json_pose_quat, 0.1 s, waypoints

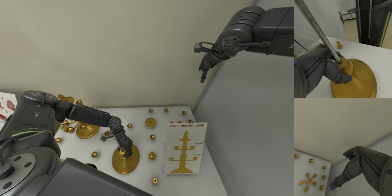R 556 -81 1206, 0 0 -100, 100 0 0, 81, tips 13 -10 103, 18 89 104, 3 90 105, -11 90 102, -24 88 86. L 244 204 809, -34 9 -94, 17 98 3, 36, tips 13 -11 104, 20 -61 105, 5 -58 105, -9 -36 47, -18 -35 43. Base. Camera 131 27 1439, 66 22 -72, 32 -95 0
{"right": {"position": [0.556, -0.081, 1.206], "rotation": [0.000, 0.707, 0.707, -0.002], "gripper": 0.081, "thumb": [0.013, -0.010, 0.103], "index": [0.018, 0.089, 0.104], "middle": [0.003, 0.090, 0.105], "ring": [-0.011, 0.090, 0.102], "little": [-0.024, 0.088, 0.086]}, "left": {"position": [0.244, 0.204, 0.809], "rotation": [0.174, -0.081, -0.981, -0.032], "gripper": 0.036, "thumb": [0.013, -0.011, 0.104], "index": [0.020, -0.061, 0.105], "middle": [0.005, -0.058, 0.105], "ring": [-0.009, -0.036, 0.047], "little": [-0.018, -0.035, 0.043]}, "base": [0.000, 0.000, 0.000]}

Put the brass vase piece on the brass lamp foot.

{"right": {"position": [0.556, -0.082, 1.206], "rotation": [0.000, 0.707, 0.707, -0.001]}, "left": {"position": [0.244, 0.204, 0.799], "rotation": [0.173, -0.080, -0.981, -0.033], "gripper": 0.021, "thumb": [0.015, -0.039, 0.098], "index": [0.018, -0.047, 0.101], "middle": [0.005, -0.044, 0.100], "ring": [-0.008, -0.035, 0.047]}, "base": [0.001, 0.000, -0.001]}
